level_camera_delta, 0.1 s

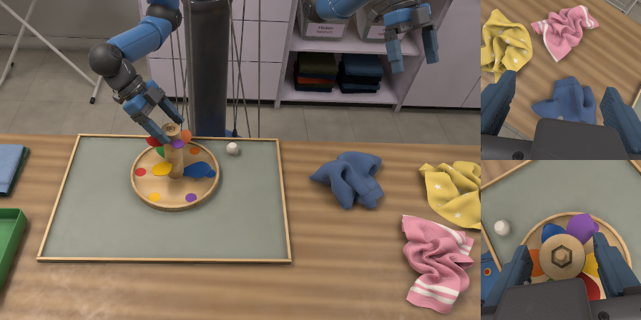R -135 726 708, 64 73 -24, -35 0 -94, 67. L 434 533 763, 29 73 -61, -90 0 -43, 94. Base. Camera 927, 4 76 64, 100 -6 0

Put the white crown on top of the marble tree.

R497495501500500500500 L500500500 B500500500
